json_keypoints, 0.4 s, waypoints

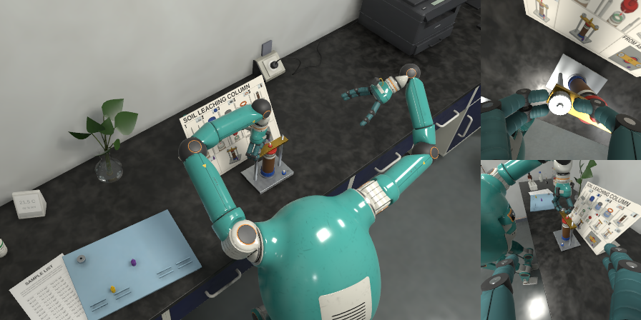R 417 -379 1145, 9 83 -55, 100 -8 4, 126, tips 0 -75 146, 12 74 147, -12 74 147. L 469 -9 1002, 1 0 -100, 64 -77 0, 32, tips 0 25 129, 12 -24 130, -12 -23 131. Base. Camera -676 599 2467, 59 -28 -76, -40 -92 2
{"right": {"points": [405.7, -479.2, 1210.6, 343.8, -373.2, 1142.4, 489.2, -385.4, 1147.7], "thumb": [0.0, -74.9, 145.6], "index": [11.5, 73.6, 146.7], "middle": [-11.5, 73.6, 146.7]}, "left": {"points": [468.4, -9.5, 1122.0, 486.0, -29.1, 1002.1, 452.8, 10.6, 1001.9], "thumb": [0.0, 25.0, 129.3], "index": [11.5, -24.2, 130.2], "middle": [-11.5, -23.5, 130.7]}, "base": [0.0, 0.0, 0.000]}

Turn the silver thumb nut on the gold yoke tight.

{"right": {"points": [405.7, -479.2, 1210.9, 343.8, -373.2, 1142.7, 489.3, -385.4, 1148.1]}, "left": {"points": [469.5, -7.8, 1122.1, 496.4, -8.6, 1002.4, 445.3, -7.0, 1001.9], "thumb": [0.0, 24.9, 128.4], "index": [11.5, -23.7, 130.1], "middle": [-11.5, -23.6, 130.6]}, "base": [-0.2, -0.1, 0.000]}
